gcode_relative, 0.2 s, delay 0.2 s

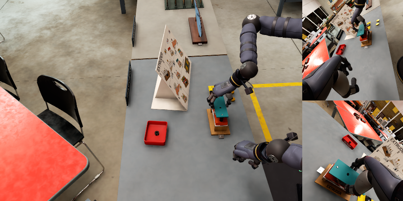R 479 8 959, 1 -1 -100, 97 25 1, 49, tips 15 13 124, 24 77 125, 6 77 125, -10 42 56, -22 42 51. L 361 324 999, 0 0 -100, -76 65 0, 13, tips 17 -27 106, 17 -68 108, 7 -43 74, -10 -40 66, -21 -39 59. Base. Camera 488 973 1923, 23 -68 -70, -96 -25 -7

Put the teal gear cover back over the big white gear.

T1 G91 G1 X1.5 Y-0.3 Z-3.6 A0.0 B0.0 C0.0 S34.2
